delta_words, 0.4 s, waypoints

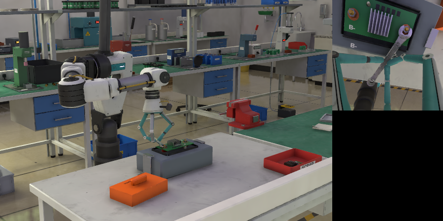R -52 597 1837, 4 99 -11, -91 -1 -42, 7, tips 0 -17 167, 2 3 166, -8 3 165. Base. Camera 671, 0 23 97, 100 1 0

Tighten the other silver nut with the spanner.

R left 16 up 23 away 7 ccw 1 close 7t500510495i498491498m502497498 B500500500
